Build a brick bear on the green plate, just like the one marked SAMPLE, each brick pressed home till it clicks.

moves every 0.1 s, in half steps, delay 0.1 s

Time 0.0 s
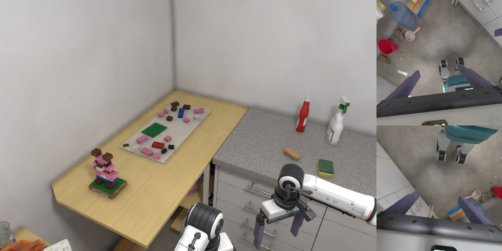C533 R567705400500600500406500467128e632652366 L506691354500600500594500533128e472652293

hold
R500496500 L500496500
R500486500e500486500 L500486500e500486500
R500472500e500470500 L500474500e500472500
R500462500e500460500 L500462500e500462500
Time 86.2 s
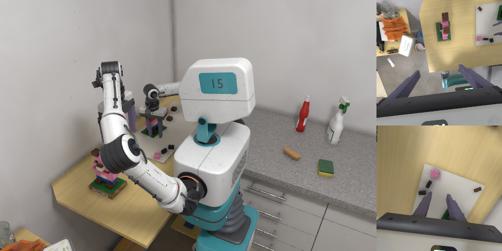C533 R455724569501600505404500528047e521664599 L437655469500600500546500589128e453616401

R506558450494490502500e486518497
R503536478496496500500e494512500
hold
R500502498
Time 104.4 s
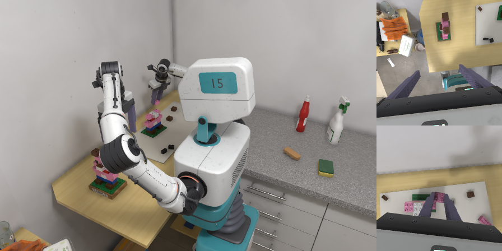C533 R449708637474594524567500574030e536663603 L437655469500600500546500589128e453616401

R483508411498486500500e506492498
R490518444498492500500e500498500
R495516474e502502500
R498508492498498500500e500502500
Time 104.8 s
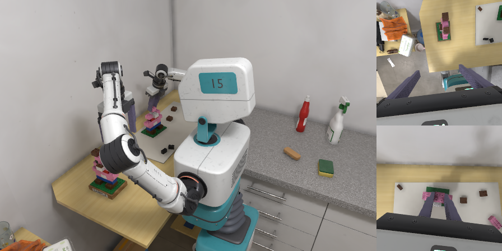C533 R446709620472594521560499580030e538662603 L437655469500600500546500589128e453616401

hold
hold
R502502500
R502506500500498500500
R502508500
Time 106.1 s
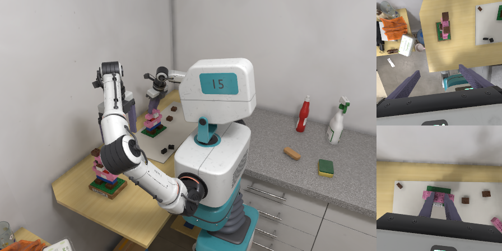C533 R446712620472594520558500581031e538664603 L438655468500600501546500589128e453616401

R504538504496500494500
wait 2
R502520502498500496500
R500504500500500498510
R500500500500500500500
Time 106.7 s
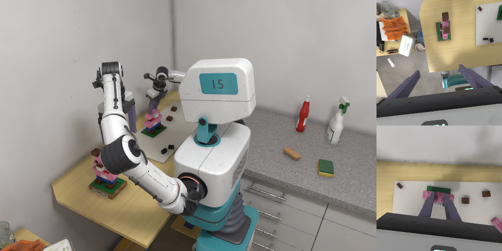C533 R446712620472594520558500581030e538664603 L437655469500600500546500589128e453616401

hold
hold
R500496500
R500476498
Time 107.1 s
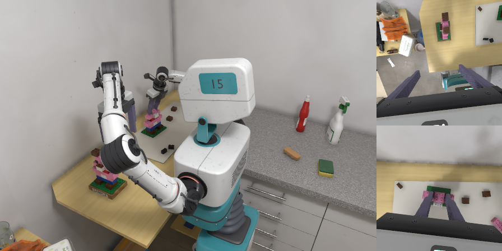C533 R446712620472594520558500581041e538664603 L437655469500600500546500589128e454616401

R503456486500494498507
R510470442498468494500
R520498401494440492500
R530520385494422488500
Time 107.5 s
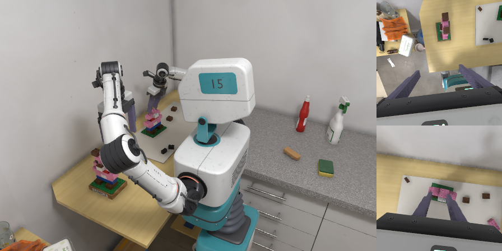C533 R447707611472595514544499590048e538662603 L437655469500600500546500589128e454616401

R538530387497414486500e516504503
R544536400499410484500
R549536414501410484500
R553536430503410484500
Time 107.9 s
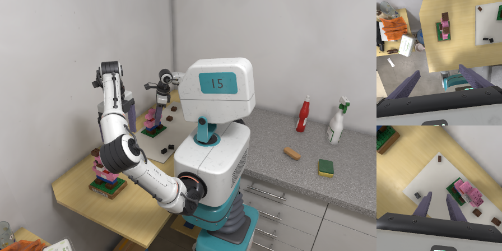C533 R456713588479598497481499598048e542664604 L437655469500600500546500589128e453616401

R554536444505412484500
R552538456507412486500
R547544466510412488500
R543552474512412490500e500510502
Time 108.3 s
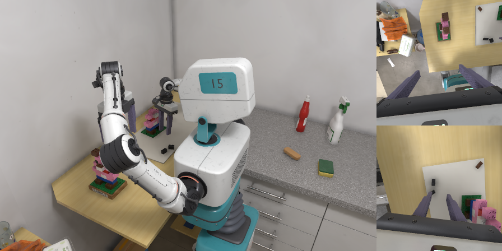C533 R468721577493600493423499564048e542667604 L437655469500600500546500589128e453616401

R535556479510416492500e500510502
R523558487508438496500e500514502
R510554494506462498500
R504532498502482500500
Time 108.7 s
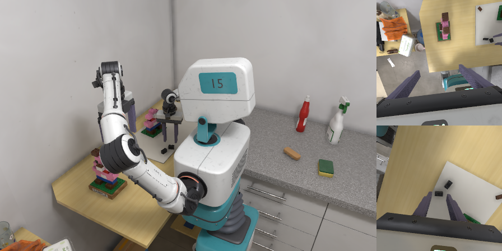C533 R474733573500600500401500516048e542670605 L437655469500600500546500589128e453616401

hold
hold
hold
R498510502
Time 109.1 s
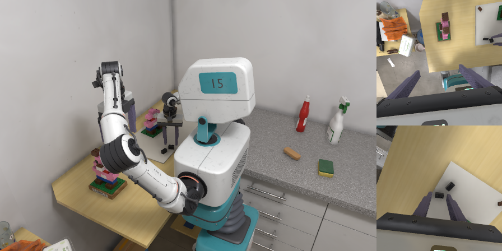C533 R474736573500600500401500511048e543671605 L437655469500600500546500589128e453616401

R498520502500500500500
R500526502
R500528500500498500500
R500524500
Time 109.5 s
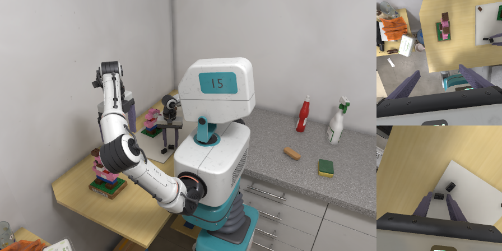C533 R474740573500600500401500511048e542672605 L437655469500600500546500589128e453616401

R500516500500500500460
R500508500500500500460
R500506500500500500460
hold
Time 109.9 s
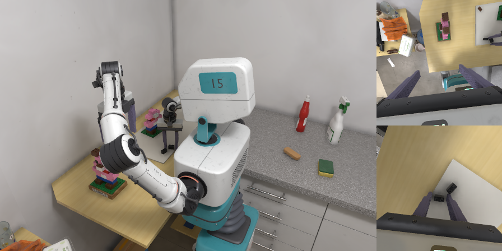C533 R474744573500600500401500510044e542674605 L437655469500600500546500589128e453616401

R500500500500500500467
hold
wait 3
R500472502
R496442506500504500500
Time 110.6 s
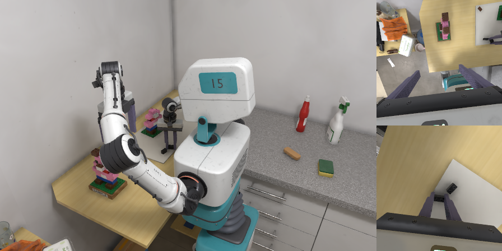C533 R474744573500600500401500510031e542674605 L437655469500600500546500589128e453616401

R479416525500514500500
R460406549500524498500e476462493
R441412568500530498500
R431426581502534500500
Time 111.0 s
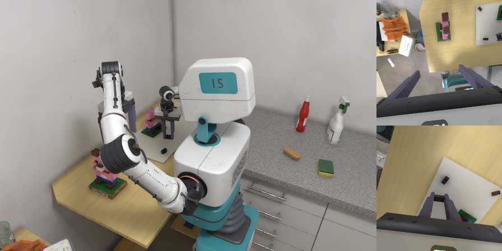C533 R470727579500600499402500520031e540668604 L437655469500600500546500589128e453616401

R425438589502536502500
R422446593502536502500
R427456589502532500500
R433464581502526500500
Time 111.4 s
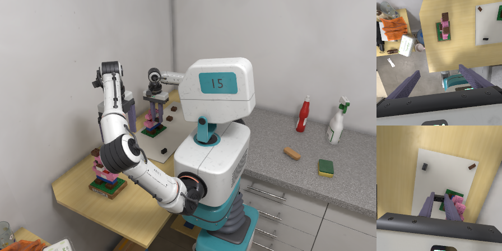C533 R454712597500600498411501545031e527662601 L437655469500600500546500589128e454616401

R447484566504518502500
R466514545504510502500
R481526525
R492516510
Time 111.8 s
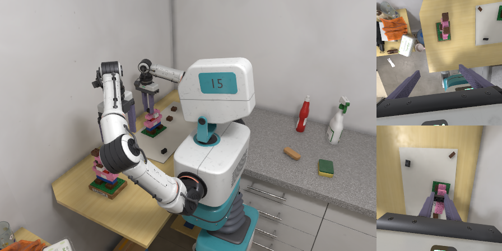C533 R442709611500600499418501558031e513660595 L437655469500600500546500589128e454616401

hold
hold
R502502500
hold
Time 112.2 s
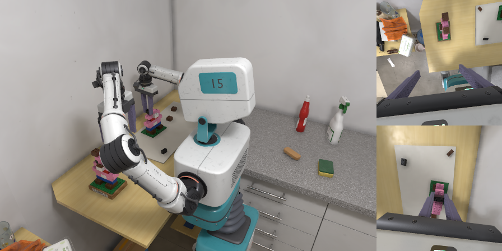C533 R441711612500600500418500558031e512661595 L437655469500600500546500589128e453616401

hold
R502502504
R506502506
R504504504
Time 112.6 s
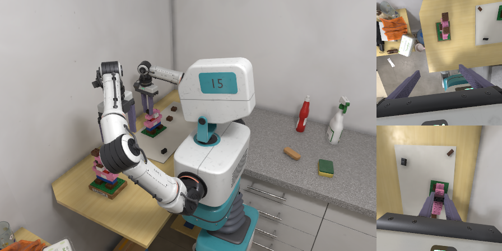C533 R442711612500600500418500558031e513661595 L437655469500600500546500589128e453616401

R502504502
R500506500
R500506500
R500508500
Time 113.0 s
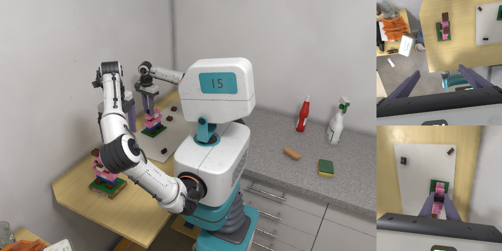C533 R442712613500600500418500558031e513662595 L437655469500600500546500589128e453616401

R500512500
R502520502500500498500
R504528502498500496500
R504526502
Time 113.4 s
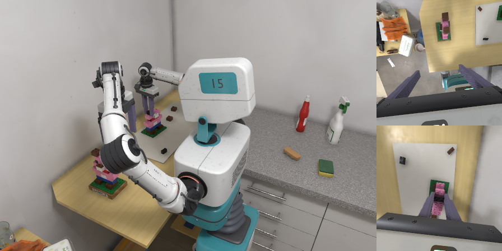C533 R442713613500600500418500558031e514662596 L437655469500600500546500589128e453616401

hold
hold
R502514502498500498500
R500502500498500500510
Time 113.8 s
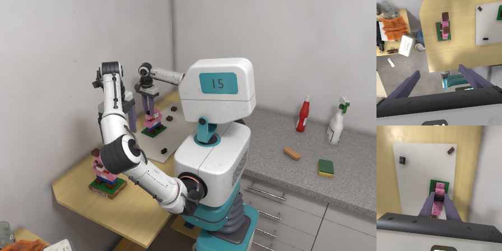C533 R442713613500600500418500558031e514662596 L437655468500600500546500589128e453616401

R500500500
R500500500500500500500
hold
R500496500
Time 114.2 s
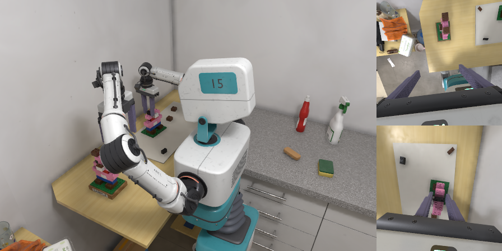C533 R442713613499600500418500558041e514662596 L437655469500600500546500589128e453616401

R500472498500498500500e498478492
R504450488500492500507e500468490
R520468455500468500500e524488509
R535502421500442500500e547506524
